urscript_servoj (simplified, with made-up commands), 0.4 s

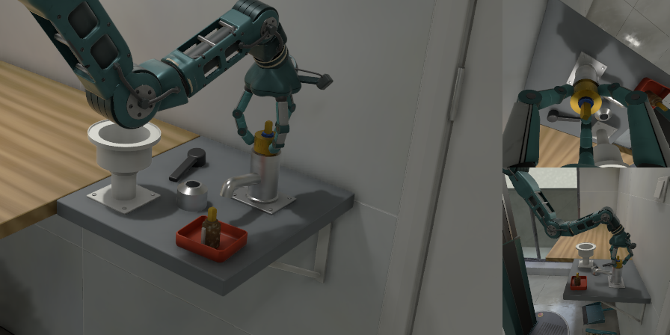R joints 1 26 88 7 -75 170, 583 8 1002, 0 0 -100, -98 -17 0, 44, tips 0 -31 151, 26 15 153, -26 15 153. Torso joints 814. Base. Camera -416 -964 1606, 64 64 -43, 73 -68 8
servoj([0.0093, 0.4533, 1.5431, 0.1212, -1.3103, 2.9672])
rq_move(179)
set_thumb([0.000, -0.031, 0.151])
set_index([0.026, 0.015, 0.153])
set_middle([-0.026, 0.015, 0.153])
set_torso([0.814])
set_base([0.000, 0.000, 0.0000])

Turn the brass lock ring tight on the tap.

servoj([0.0740, 0.4973, 1.4690, 0.4352, -1.4181, 2.4878])
rq_move(168)
set_thumb([0.000, -0.034, 0.151])
set_index([0.028, 0.016, 0.152])
set_middle([-0.030, 0.017, 0.153])
set_base([0.000, 0.000, 0.0001])
